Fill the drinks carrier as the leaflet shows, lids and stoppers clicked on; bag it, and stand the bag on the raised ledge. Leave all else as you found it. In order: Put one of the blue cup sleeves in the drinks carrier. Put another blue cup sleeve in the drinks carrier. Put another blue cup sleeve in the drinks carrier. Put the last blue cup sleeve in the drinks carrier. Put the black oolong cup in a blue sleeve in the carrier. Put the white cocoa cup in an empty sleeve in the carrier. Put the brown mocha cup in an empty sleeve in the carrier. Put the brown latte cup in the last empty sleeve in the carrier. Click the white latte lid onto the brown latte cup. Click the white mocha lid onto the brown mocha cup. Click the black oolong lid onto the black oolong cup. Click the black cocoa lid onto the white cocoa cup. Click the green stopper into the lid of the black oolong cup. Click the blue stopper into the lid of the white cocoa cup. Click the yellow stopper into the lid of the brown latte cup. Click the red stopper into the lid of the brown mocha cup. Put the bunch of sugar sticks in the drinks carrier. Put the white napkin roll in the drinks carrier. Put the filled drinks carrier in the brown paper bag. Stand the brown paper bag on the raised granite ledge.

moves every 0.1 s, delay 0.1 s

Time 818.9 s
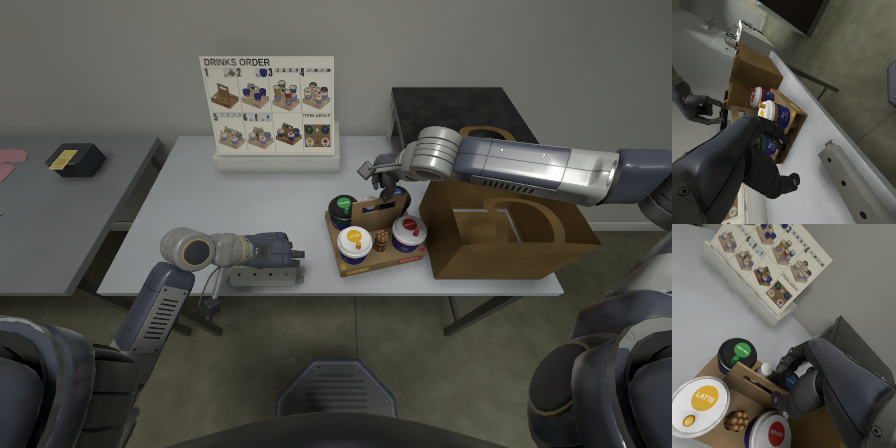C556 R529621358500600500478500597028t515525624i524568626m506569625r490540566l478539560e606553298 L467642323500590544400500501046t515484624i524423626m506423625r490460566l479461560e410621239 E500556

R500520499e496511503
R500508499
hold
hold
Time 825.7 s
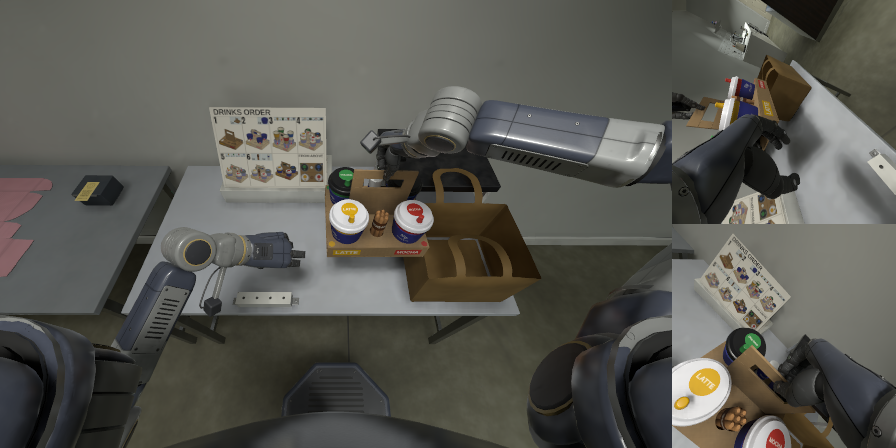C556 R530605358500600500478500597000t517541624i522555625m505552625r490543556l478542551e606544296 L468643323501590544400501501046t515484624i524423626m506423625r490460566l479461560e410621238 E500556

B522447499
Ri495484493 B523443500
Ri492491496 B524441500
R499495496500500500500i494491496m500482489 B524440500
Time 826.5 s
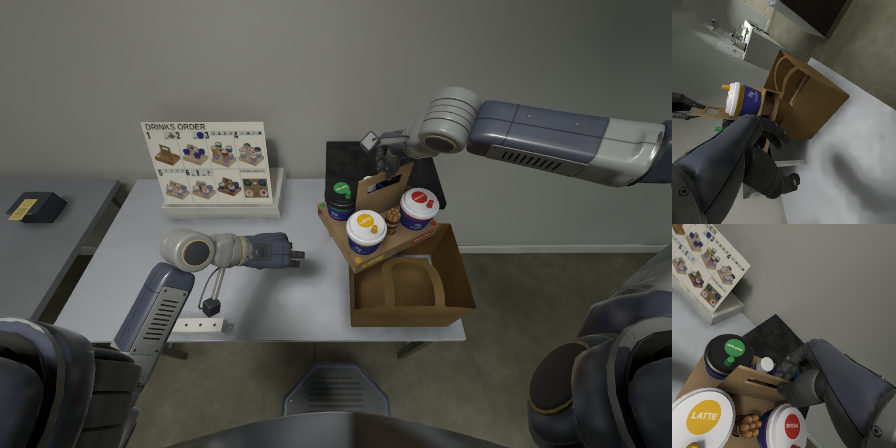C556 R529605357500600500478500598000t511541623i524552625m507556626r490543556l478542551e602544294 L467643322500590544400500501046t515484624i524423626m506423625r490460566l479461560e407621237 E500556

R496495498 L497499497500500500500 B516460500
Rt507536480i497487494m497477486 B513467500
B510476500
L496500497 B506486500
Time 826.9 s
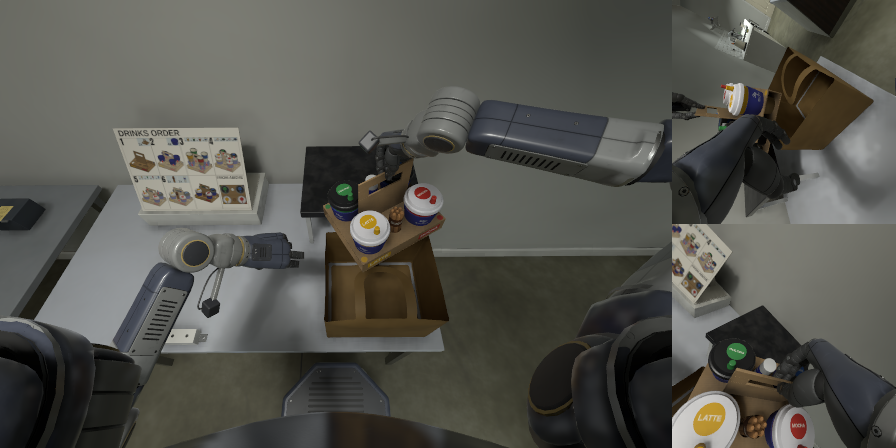C556 R529605357500600500478500598000t511541623i525551625m507556626r490543556l478542551e603543295 L466642322500590543400500501046t515484624i524423626m506423625r490460566l479461560e407621237 E500556

Rt507536479i495490495
hold
R496495497500500499500
Rt509537479i496488494
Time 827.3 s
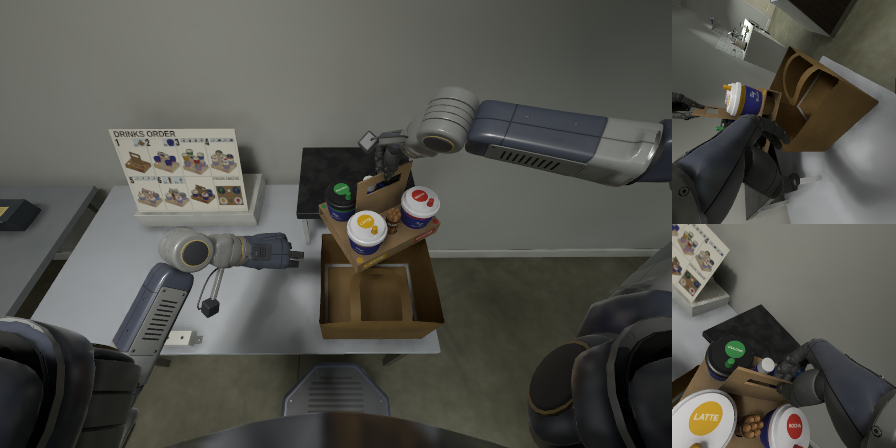C556 R529605357500600500478500597000t511541623i524551625m507555626r490543556l478542551e605543296 L466642322500590543400500501046t515484624i524423626m506423625r490460566l479461560e410621238 E500556

hold
Rt509536479i496486493m498477485
hold
hold
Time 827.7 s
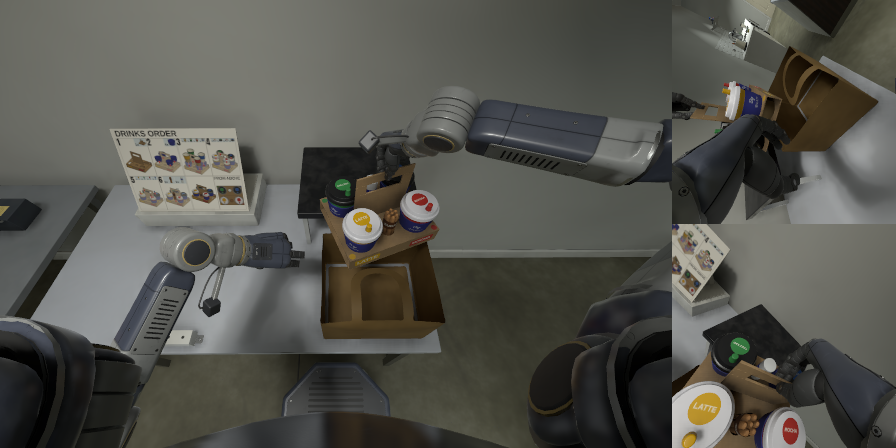C556 R529605357500600500478500598000t512541624i521553625m506555626r490543556l478542551e605544296 L467643322500590543400500501046t515484624i524423626m506423625r490460566l479461560e410621238 E500556

Ri499483492m499478486
hold
R499496497t509537479i500481491m499479487
R500496493500501500500i502480490
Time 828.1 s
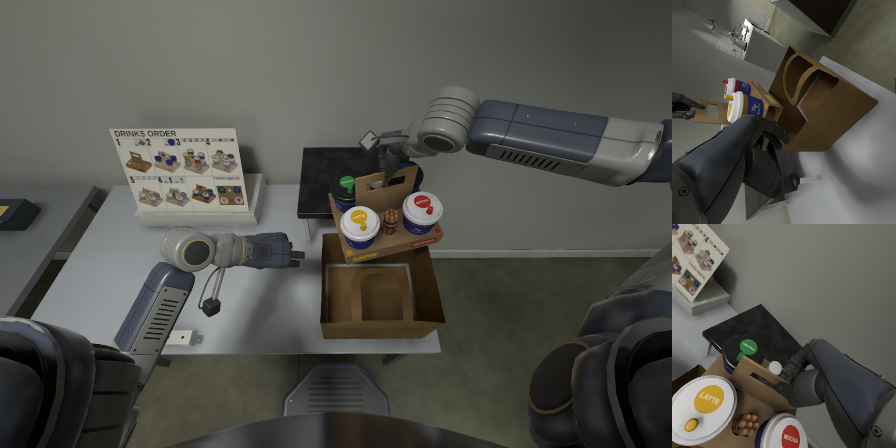C556 R529605357500600500478500598000t512541624i517553625m505553625r490543556l478542551e606543296 L467642322500590543400500501046t515484624i524423626m506423625r490460566l479461560e410621238 E500556

R500496489500503500500
R500495484500505500500t505538478i497483492
R500495479500506500500
R500495475500507499500i495487494
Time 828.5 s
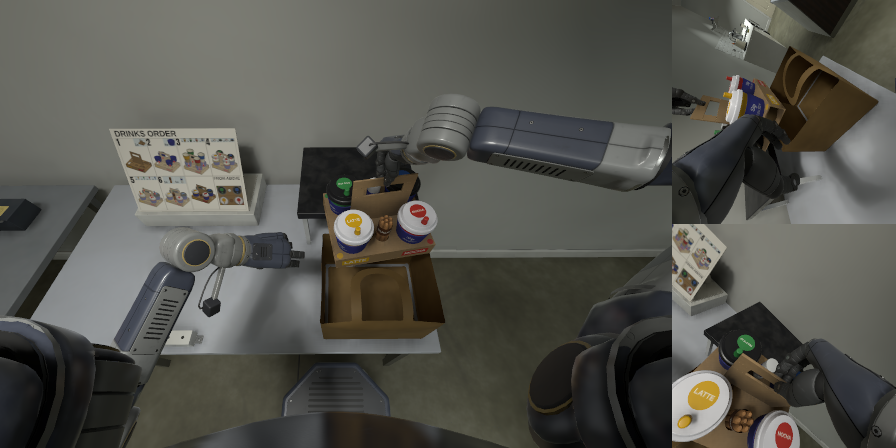C556 R529605352500600500483500599000t516540624i527552625m506553625r490543556l478542551e606543295 L467643322500590543400500501046t515484624i524423626m506423625r490460566l479461560e410621238 E500556

R500496470500508499500i493491496e499493499
R499496466500509500500e499492499
R500496464499510500500t508538478i496487494m498478486e496493501
R500496466499510499500e494493504
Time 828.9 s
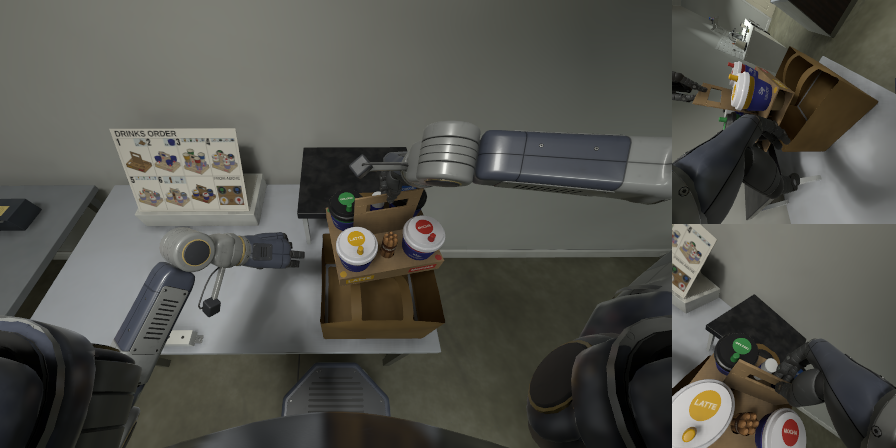C556 R529605339500600500496500600000t514541624i524553625m506554626r490543556l478542551e607541294 L467643322500590543400500501046t515484624i524423626m506423625r490460566l479461560e410621238 E500556

R499497470500509499500e492494506
R499497476500507500500i495485493m498481488e495496504
R500496480499505500500e494496503
R500496485499504499500t505538478i496483492e495496504
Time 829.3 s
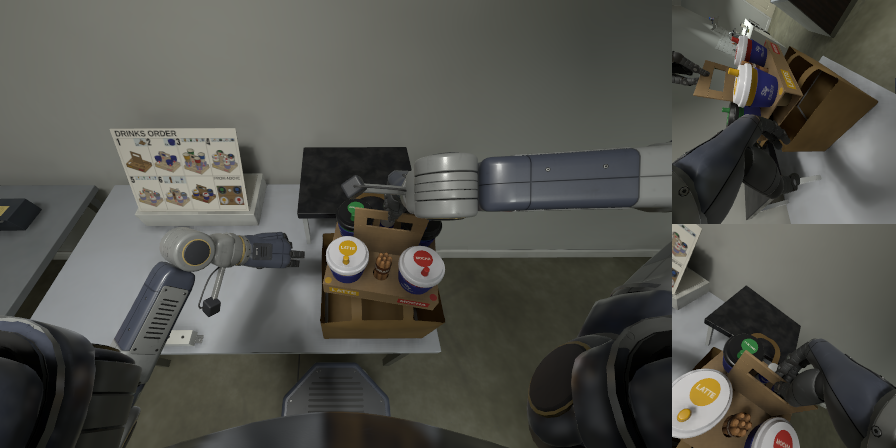C556 R529605328500600500509500600000t516540624i523554625m506552625r490543556l478542551e605539296 L467642323500590543400500501046t515484624i524423626m506423625r490460566l479461560e411621239 E500556

R500496490500503499500i497482491e497497503
R500496494e498499501
R499496497i493485493e501498500
Ri492488495e500499500
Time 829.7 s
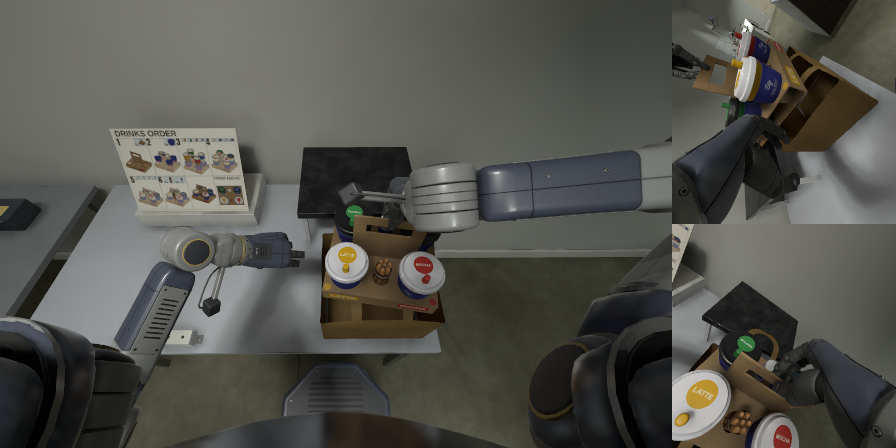C556 R529605324501600500512500599000t517540624i529552625m507552625r490543556l478542551e603538297 L467642323500590543400500501046t515484624i524423626m506423625r490460566l479461560e410621239 E500556

hold
R501497499500500501500i495486494m497479487
R502498499500498501500
R502499499500496500500i495484492
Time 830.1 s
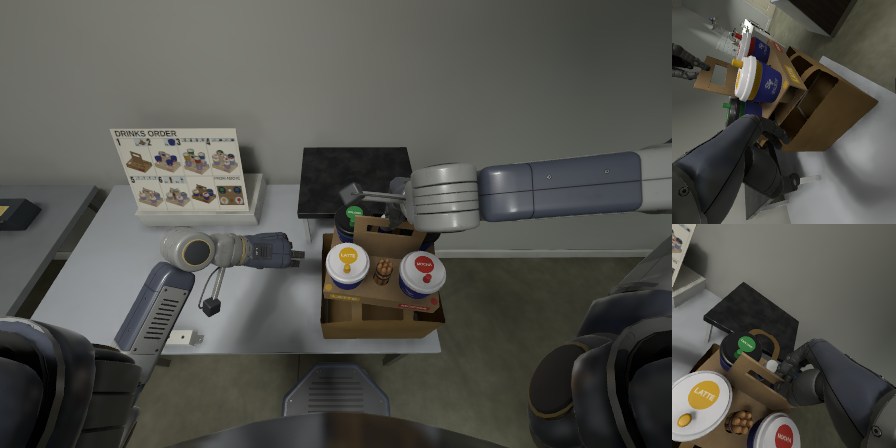C556 R529605325500600500511500599000t516540624i523554626m507552625r490543556l478542551e603539297 L467643322500590543400500501046t515484624i524423626m506423625r490460566l479461560e411621238 E500556

R502499500500496500500i497481491m498482489
R501499500500496500500t503538478i499480490m498484490e506510496
R501499500500496500500i501479489e507515496
R502500500500496500500
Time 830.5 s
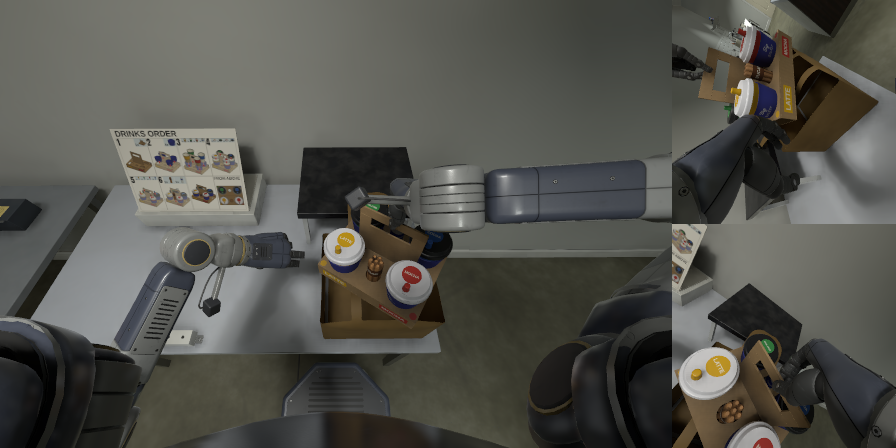C556 R530606325500600500505500600000t520541624i520556626m506548624r490543556l478542551e606541295 L467643323500590543400500501046t515484624i524423626m506423625r490460566l479461560e410621239 E500556

R502499500500495500500t497538478i498478490m499490493
R502499499500495500500t495538477i496480491
hold
hold
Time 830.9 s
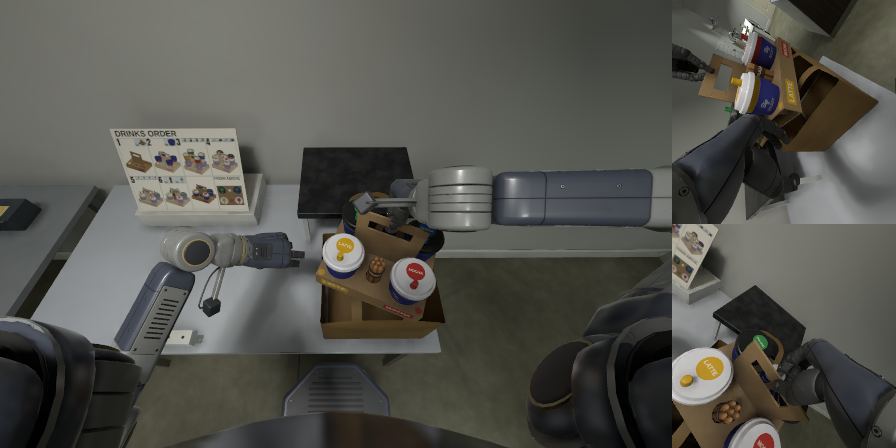C556 R531608326500600499499501600000t521541624i525555626m504548623r490543556l478542551e609544293 L467643323500590543400500501046t515484624i524423626m506423625r490460566l479461560e410621238 E500556

Rt495538478i494483492m501490494
Ri494486493m501488493
hold
hold
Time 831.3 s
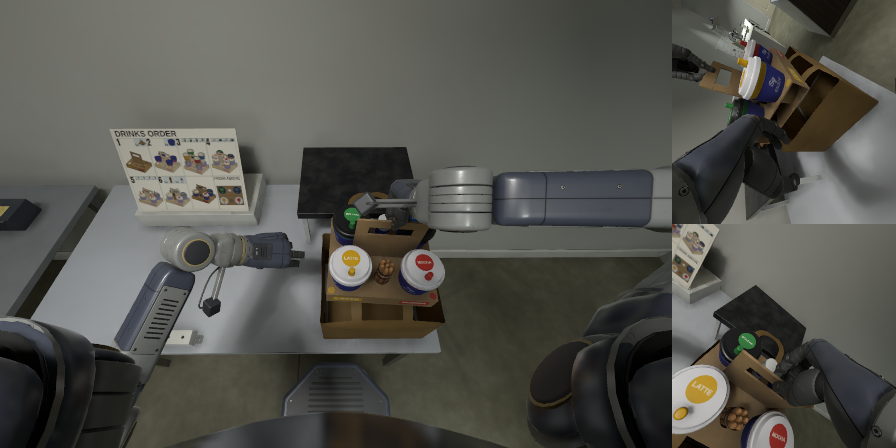C556 R531608326501600500499501600000t518540624i526553625m503552624r490543556l478542551e609544292 L467643323500590543400500501046t515484624i524423626m506423625r490460566l479461560e410621238 E500556

R499496498t497539477i495485493m501485491
R499497498
hold
Rt495538477m499486493
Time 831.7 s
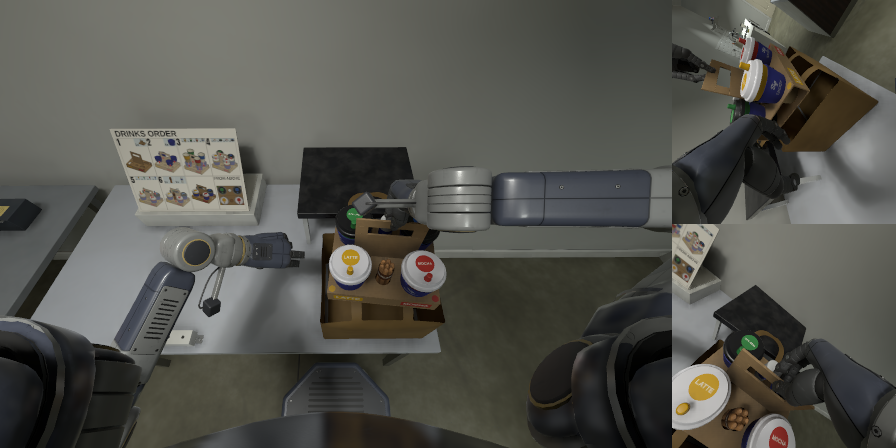C556 R531608326501600499499501600000t519540624i527553625m507551624r490543556l478542551e609544293 L467643323500590543400500501046t515484624i524423626m506423625r490460566l479461560e410621239 E500556

hold
hold
R499496498500500501500t496539477i493486494m501484491
R500497497
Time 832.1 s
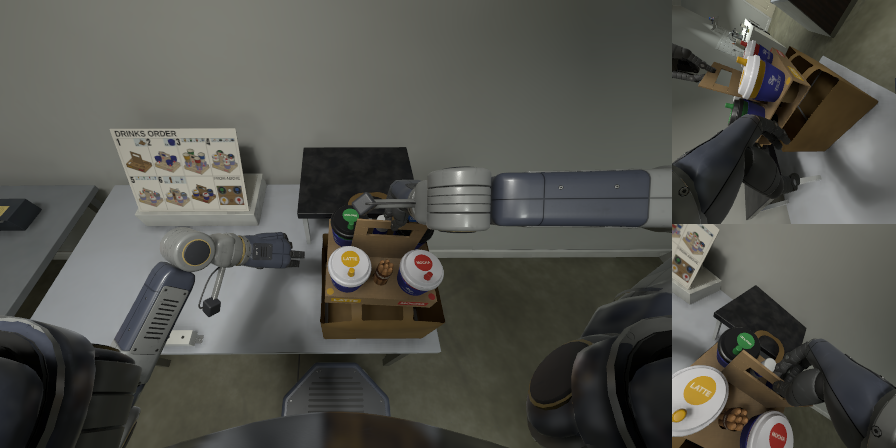C556 R531608326500600499499501600000t517540624i527553625m504552625r490543556l478542551e609544293 L467643323500590543400500501046t515484624i524423626m506423625r490460566l479461560e410621238 E500556

R500498497
R499500497501499500500t497538477i494483492
R498502496
R498505495500499501500t497537478i497480490
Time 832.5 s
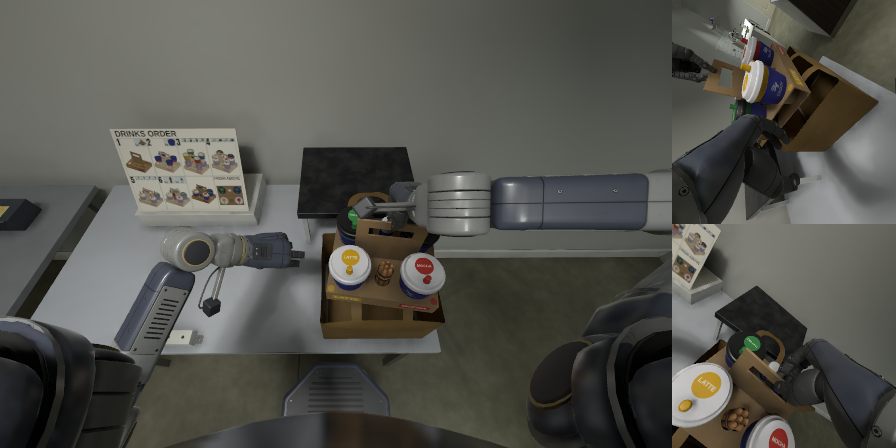C556 R531609325500600500498500600000t515541624i518555625m504552625r490543556l478542551e609545293 L467643323500590543400500501046t515484624i524423626m506423625r490460566l479461560e410621239 E500556

R499509495500499501500i502477488
R499512495500499500500i499478489m501486492
R499516496t495538477i496481491m500488493
R499520497500499500500e498512503
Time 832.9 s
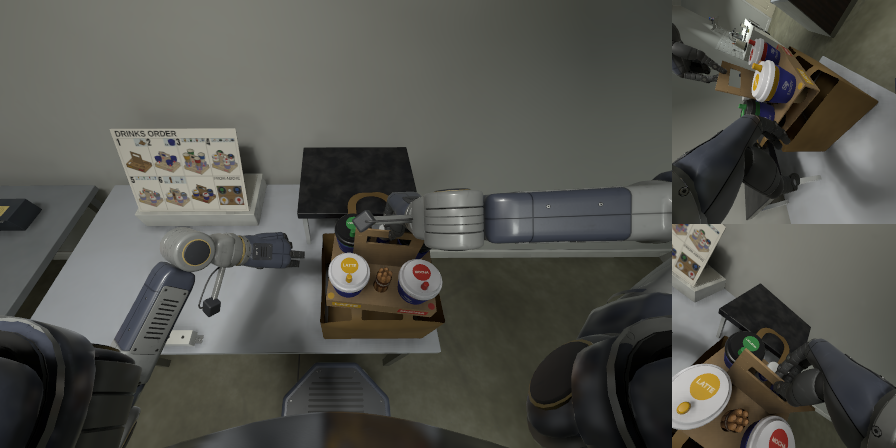C556 R530615324500600500496500600000t516540624i524553625m504552625r490543556l478542551e609549293 L467643323500590543400500501046t515484624i524423626m506423625r490460566l479461560e410621239 E500556

R499523497i496484492m499484490e499513503
R499525498e498517504
R499527498t502536479i498484492m495481490e497518503
R500529498t505535480i500483492m497479488e497519502
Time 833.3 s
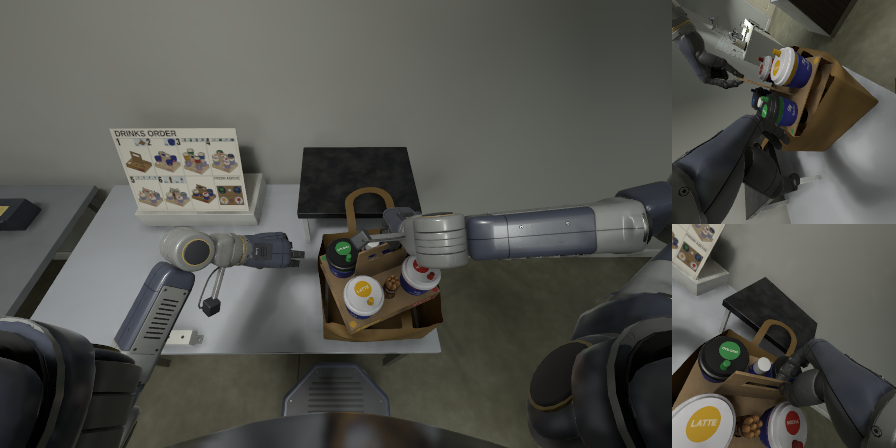C556 R530627324500600500496500600000t507542623i520552624m508556626r490543556l478542551e608556295 L467642323500590543400500501046t515484624i524423626m506423625r490460566l479461560e410621239 E500556

R500529498t508534481i498488495m496478487e497519501
R500529498501499500500t510536480i496492497m496475485e497521499
R499529498t513535481i498492497m496474485e498520499
R499528499500500500500e496518500
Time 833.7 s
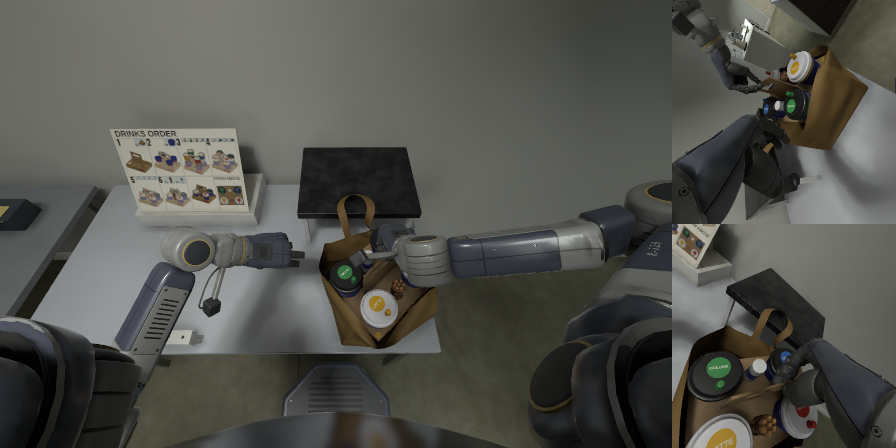C556 R530643324499600500495500600000t503544622i523546623m508557627r490543556l478542551e607566296 L467643323500590543400500501046t515484624i524423626m506423625r490460566l479461560e411621239 E500556

R499528498t515535480m496472483e494518500
R500529498e494517500
R500528499t516536480e495517499
R501527499e495516498
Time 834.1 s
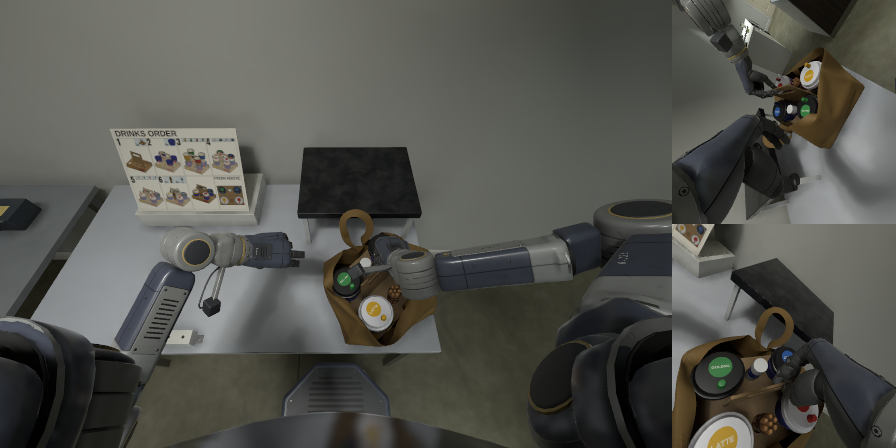C556 R530656324499600501495499600000t504544622i523546623m508557627r490543556l478542551e605575295 L467642323500590543400500501046t515484624i524423626m506423625r490460566l479461560e411621239 E500556

R501523498t518536480m496471482e495513499
R501520498e496512498
R501517498t520536479m496471481e495510499
R498515497e496508500
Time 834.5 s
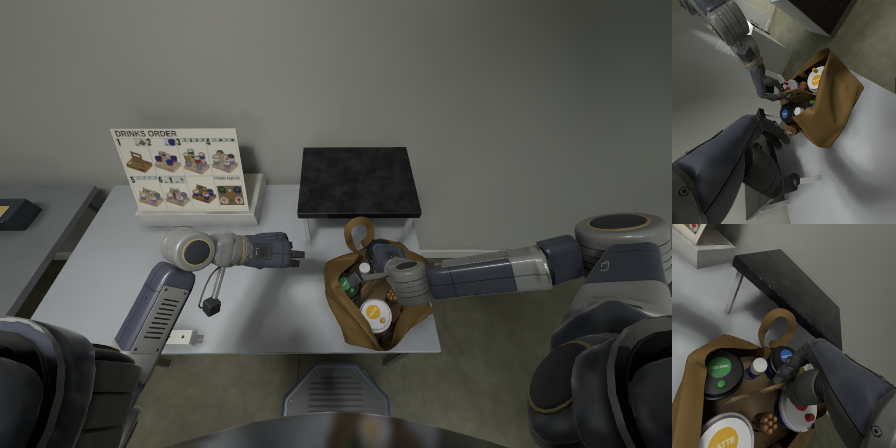C556 R530666325500600502495498600000t504544622i522546623m508557627r490543556l478542551e603582295 L467643323500590543400500501046t515484624i524423626m506423625r490460566l479461560e410621239 E500556

R497513497t522537479m496471481e495508500
R496511495t516536480i496488493m497475486e497507499
Re497506500
hold
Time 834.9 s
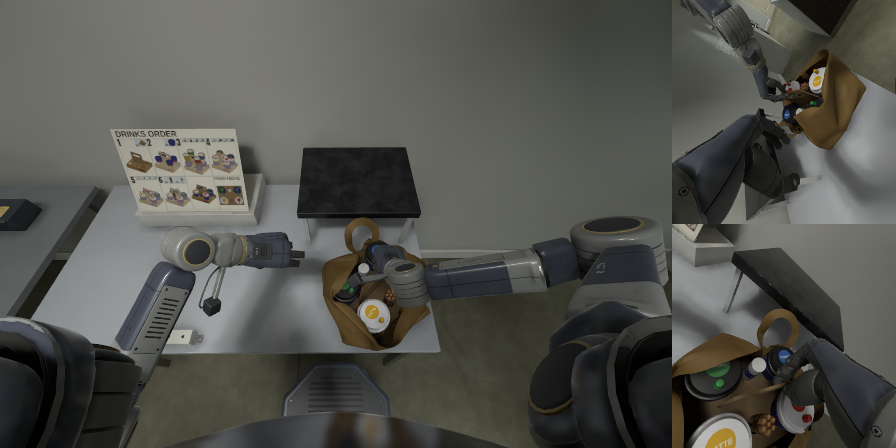C556 R530668326500600502496498600000t502545621i522544623m507557627r490543556l478542551e602583295 L467643323500590543400500501046t515484624i524423626m506423625r490460566l479461560e410621240 E500556

hold
hold
hold
hold
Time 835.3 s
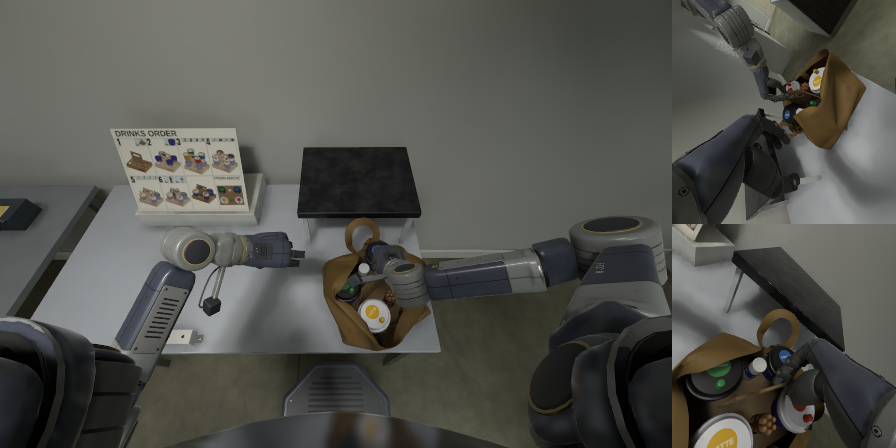C556 R530668326500600502496498600000t501545621i522544622m507557627r490543556l478542551e602583295 L467642323500590543400500501046t515484624i524423626m506423625r490460566l479461560e410621240 E500556

hold
hold
hold
hold
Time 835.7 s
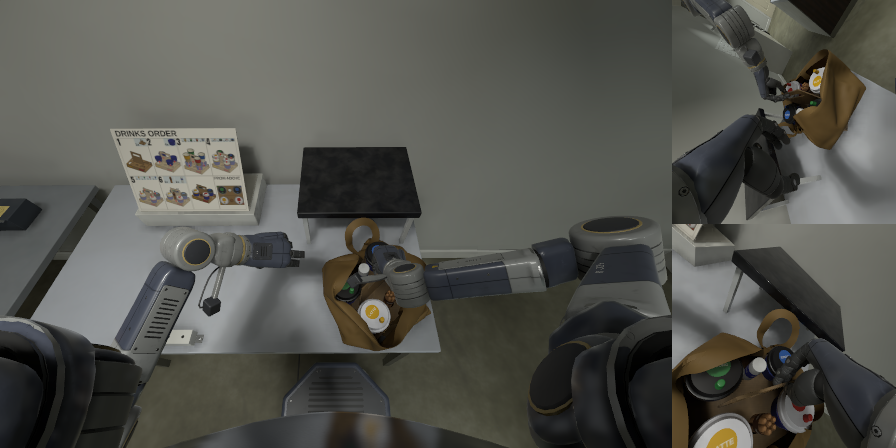C556 R530668326500600502496498600000t501546621i522544622m507557627r490543556l478542551e602583295 L467642323500590543400500501046t515484624i524423626m506423625r490460566l479461560e411621239 E500556

hold
hold
hold
hold
